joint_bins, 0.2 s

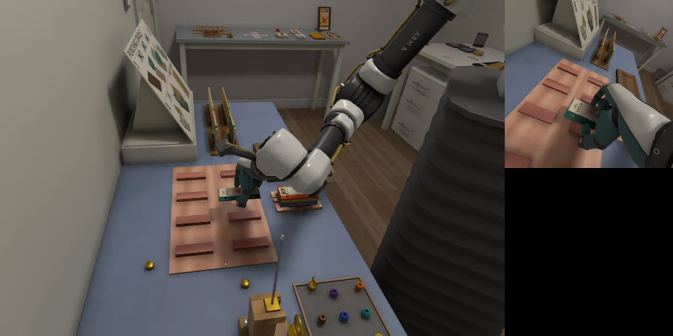R joints -7 26 92 -7 -107 145, 265 -507 825, 16 -21 -96, -80 -60 0, 26, tips 16 19 106, 16 76 108, 6 44 71, -10 40 63, -22 40 57. Torso joints 435. Base. Camera 764 -205 1310, -73 -39 -57, -50 86 5

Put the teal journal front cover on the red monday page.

99 120 160 118 125 133 62 128 128 128 128 128 128 128 128 128 128 128 128 128 128 128 128 128 128 128
